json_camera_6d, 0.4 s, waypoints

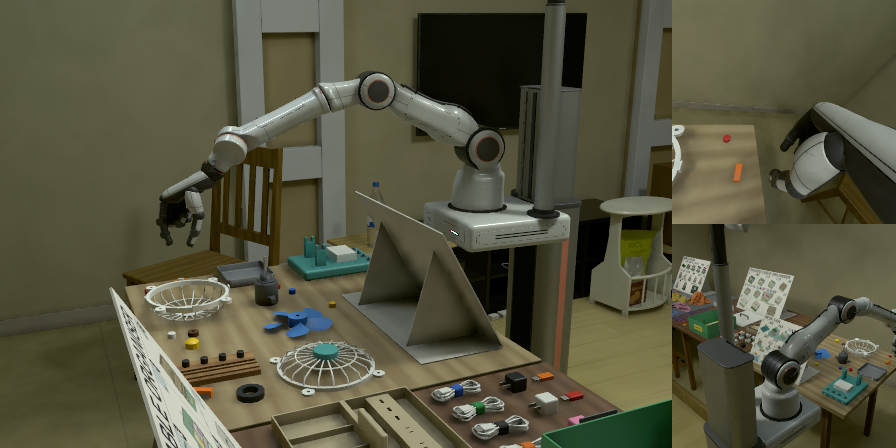R -422 41 1902, -4 99 9, -98 -6 20, 23, tips 21 35 177, 21 96 178, 9 62 106, -14 57 94, -30 56 84. Base. Camera 631, -1 -97 -26
{"arm": {"position": [-0.422, 0.041, 1.902], "rotation": [-0.207, 0.083, -0.975, -0.978, -0.058, 0.202], "gripper": 0.023, "thumb": [0.021, 0.035, 0.177], "index": [0.021, 0.096, 0.178], "middle": [0.009, 0.062, 0.106], "ring": [-0.014, 0.057, 0.094], "little": [-0.030, 0.056, 0.084]}, "base": [0.000, 0.000, 0.000]}

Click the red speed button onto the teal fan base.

{"arm": {"position": [-0.424, 0.036, 1.897], "rotation": [-0.156, 0.113, -0.981, -0.987, -0.042, 0.153], "gripper": 0.022, "thumb": [0.021, 0.036, 0.177], "index": [0.022, 0.098, 0.178], "middle": [0.009, 0.062, 0.106], "ring": [-0.014, 0.057, 0.094], "little": [-0.030, 0.056, 0.084]}, "base": [0.000, 0.000, 0.000]}
